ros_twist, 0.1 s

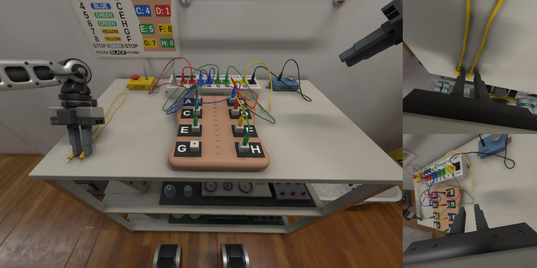R 502 -362 219, 36 44 -82, 13 -90 -42, 20. L 376 334 17, -60 1 -80, -2 -100 0, 20. Base. Head 0 46. Camera 121 0 346, 70 0 -72, 0 -100 0

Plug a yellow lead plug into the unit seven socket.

right_twist: {linear: {x: 0.000, y: 0.000, z: 0.000}, angular: {x: 0.00, y: 0.00, z: 0.00}}
right_gripper: {position: 0.020}
left_twist: {linear: {x: 0.000, y: 0.000, z: 0.000}, angular: {x: 0.00, y: 0.00, z: 0.00}}
left_gripper: {position: 0.020}
cmd_vel: {linear: {x: 0.000, y: 0.000}, angular: {z: 0.00}}
head: {pan: 0.00, tilt: 0.00}
